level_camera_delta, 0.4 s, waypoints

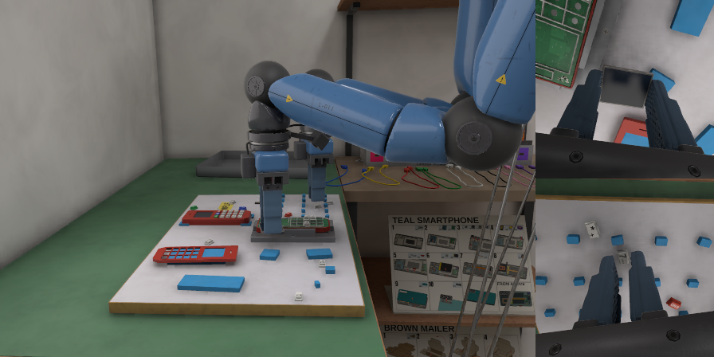R 97 273 1028, 0 100 0, 13 0 -99, 14. L -1 256 795, 0 100 0, 12 0 -99, 43. Base. Camera 322, -1 22 97, 100 3 0

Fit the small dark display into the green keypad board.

R500500500500500500500 L511502569500520499496 B500500500
